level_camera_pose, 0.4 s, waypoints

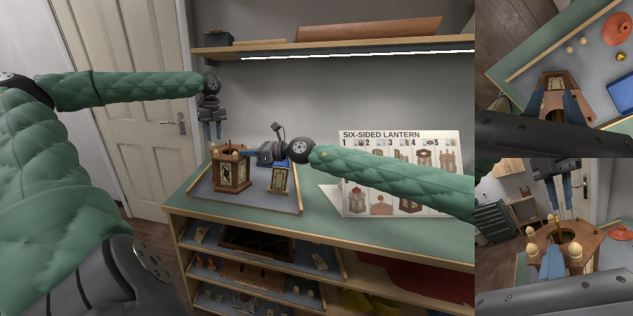R 22 243 553, -87 23 44, 45 0 89, 0. L -102 215 659, 1 100 0, 88 -1 48, 33. Base. Camera 419, 0 43 90, 100 0 0
R505561388413523544545500589000 L474554415501600500588499548033 B500500500

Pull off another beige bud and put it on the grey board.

R505563388414526543545500589000 L475551404501600500596499528033
